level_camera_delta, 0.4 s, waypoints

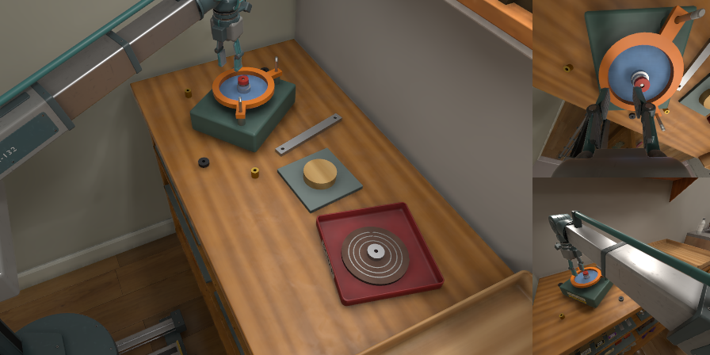R -105 738 1076, 0 100 0, 88 -1 -47, 38. Base. Camera 916, -1 75 66, 100 1 0

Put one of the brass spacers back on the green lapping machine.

R382558565500500500500 B500500500
